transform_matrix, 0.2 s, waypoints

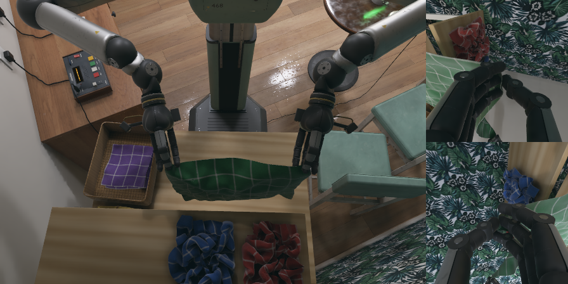R 647 -174 1303, 91 24 -34, -33 -9 -94, 0, tips 0 -5 144, 23 11 145, 0 9 149, -23 -4 144. L 651 167 1313, 91 -24 -34, 33 -10 94, 0, tips 0 14 146, 23 3 145, 0 -2 147, -23 3 145. Base. Camera 873 -38 2008, -38 -3 -93, -2 100 -3
right matrix: 0.256 -0.330 0.908 0.647 -0.967 -0.090 0.240 -0.174 0.002 -0.940 -0.342 1.303; gripper: 0.000; thumb: 0.000 -0.005 0.144; index: 0.023 0.011 0.145; middle: 0.000 0.009 0.149; ring: -0.023 -0.004 0.144
left matrix: 0.263 0.331 0.906 0.651 0.965 -0.097 -0.245 0.167 0.007 0.939 -0.345 1.313; gripper: 0.000; thumb: 0.000 0.014 0.146; index: 0.023 0.003 0.145; middle: 0.000 -0.002 0.147; ring: -0.023 0.003 0.145
base: 0.000 0.000 0.000

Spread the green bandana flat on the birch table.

right matrix: 0.256 -0.356 0.899 0.653 -0.967 -0.098 0.237 -0.175 0.004 -0.929 -0.369 1.281; thumb: 0.000 0.005 0.139; index: 0.023 0.010 0.145; middle: 0.000 -0.004 0.143
left matrix: 0.263 0.356 0.896 0.658 0.965 -0.106 -0.241 0.170 0.009 0.928 -0.371 1.289; thumb: 0.000 0.010 0.145; middle: 0.000 0.002 0.145; ring: -0.023 0.002 0.145
